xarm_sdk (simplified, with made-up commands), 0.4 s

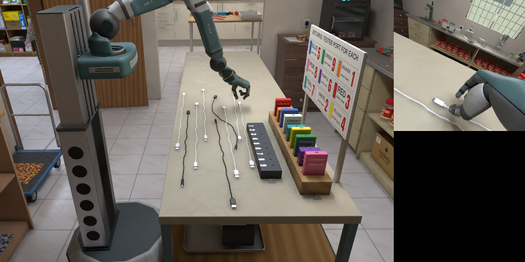R 630 199 55, 4 32 -95, 99 -12 0, 10, tips 15 29 124, 15 65 126, 6 44 75. Base. Camera 355 -1307 639, 3 89 -45, 100 -4 -1
arm.set_servo_cartesian([630.4, 199.5, 54.8, -179.9, -19.0, 83.0])
arm.set_gripper_position(92)
arm.move_thumb(14.8, 28.7, 124.3)
arm.move_index(15.1, 64.5, 125.6)
arm.move_middle(6.3, 43.6, 74.6)
base.move(0.0, 0.0, 0.0)

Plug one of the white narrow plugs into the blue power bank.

arm.set_servo_cartesian([633.1, 223.1, 23.9, -179.9, -19.2, 84.8])
arm.set_gripper_position(64)
arm.move_thumb(14.9, 30.6, 124.2)
arm.move_index(15.1, 62.2, 125.7)
arm.move_middle(6.3, 43.6, 73.6)
